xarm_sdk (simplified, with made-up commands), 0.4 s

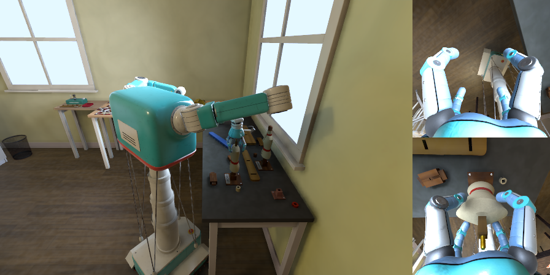R 340 -277 223, 0 -3 -100, -100 1 0, 69, tips 0 -41 123, 42 0 123, 0 41 123, -42 0 123. L 420 300 214, 1 1 -100, 85 -52 0, 99, tips 0 56 123, 57 0 123, 0 -56 123, -56 0 123. Base. Camera -435 -794 754, 64 62 -45, 70 -72 1
right.set_servo_cartesian([339.8, -277.0, 223.1, -179.9, -1.6, -90.4])
right.set_gripper_position(466)
right.move_thumb(0.0, -41.1, 122.5)
right.move_index(42.0, 0.0, 122.6)
right.move_middle(0.0, 41.4, 122.8)
right.move_ring(-41.7, 0.0, 122.8)
left.set_servo_cartesian([419.8, 300.4, 213.5, 179.8, -0.6, 58.5])
left.set_gripper_position(665)
left.move_thumb(0.0, 56.1, 123.2)
left.move_index(56.6, 0.0, 122.8)
left.move_middle(0.0, -56.0, 122.9)
left.move_ring(-55.8, 0.0, 123.1)
base.move(0.0, 0.0, 0.0)

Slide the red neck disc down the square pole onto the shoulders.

right.set_servo_cartesian([339.4, -277.0, 275.6, -179.9, -1.6, -90.4])
right.set_gripper_position(354)
right.move_thumb(0.0, -35.2, 122.6)
right.move_index(35.6, 0.0, 122.7)
right.move_middle(0.0, 35.0, 123.0)
right.move_ring(-35.3, 0.0, 122.9)
left.set_servo_cartesian([419.9, 300.5, 213.4, 179.8, -0.6, 58.5])
left.set_gripper_position(669)
left.move_thumb(0.0, 56.2, 123.2)
left.move_index(56.3, 0.0, 122.8)
left.move_ring(-56.2, 0.0, 123.1)
base.move(0.2, 0.0, 0.0)
